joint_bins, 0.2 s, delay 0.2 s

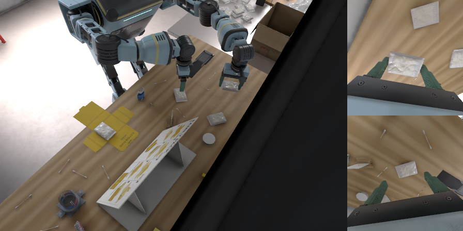R joints 135 12 -100 83 -76 84 11, 539 -18 122, 1 0 -100, -84 54 -1, 98. L joints 128 6 -101 28 103 -91 -26, 701 166 113, -1 -1 -100, -75 -66 1, 83. Torso joints 345. Base. Camera 1115 -645 1048, -39 42 -82, 64 76 8

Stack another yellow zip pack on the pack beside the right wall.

128 128 128 128 128 128 127 228 128 128 128 128 128 128 128 187 128 128 128 128
